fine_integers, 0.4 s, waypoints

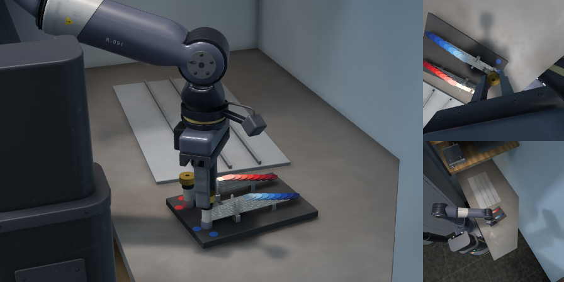R -47 -253 855, 0 0 -100, -83 56 0, 27. Base. Camera -954 25 1402, 86 -27 -43, -31 -95 -1
-4694,-25346,85519,14755,-27692,-33,2693,0,0,0

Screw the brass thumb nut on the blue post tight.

-4672,-25318,85567,2226,-31296,17,1718,1,0,0
